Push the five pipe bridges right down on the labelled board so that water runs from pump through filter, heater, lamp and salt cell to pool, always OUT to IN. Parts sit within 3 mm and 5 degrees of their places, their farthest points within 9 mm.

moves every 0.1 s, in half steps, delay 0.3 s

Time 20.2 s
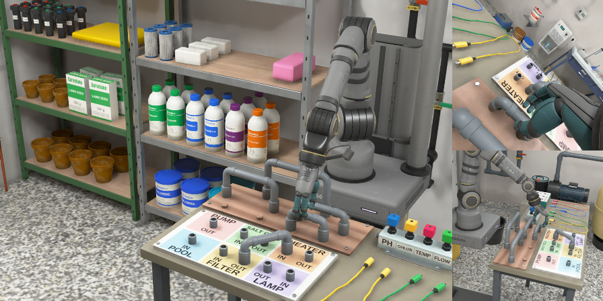C525 R549703605510598514446517418025t513521604i518559605m503558605e585613683

Ri500496500m501500500
Ri500496501
hold
Rt500503499i500499499m500498499
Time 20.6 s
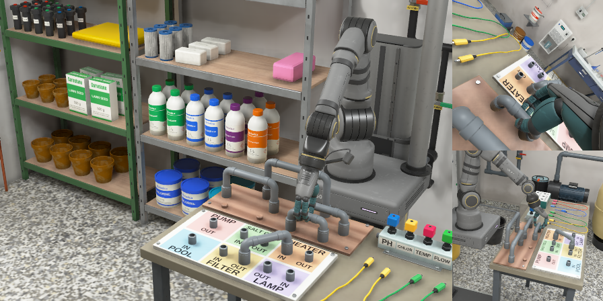C525 R549705605510598514446517418017t513524605i518554605m503553606e585613682

Rt501511498i500496498m500496499
Rt501517495i500492496m500494498
Rt502518495i500490496m500494498
R498492499t501517495i499489496m500493498
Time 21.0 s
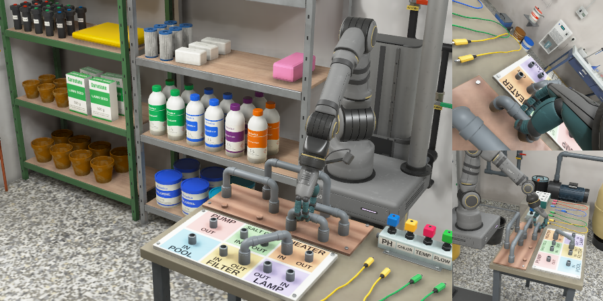C525 R549705605510598514446517418017t513522604i518552605m504553605e585613682

R498474499
R497454494500494500500
R496438486500486500500m500494497
R494434475500474500500
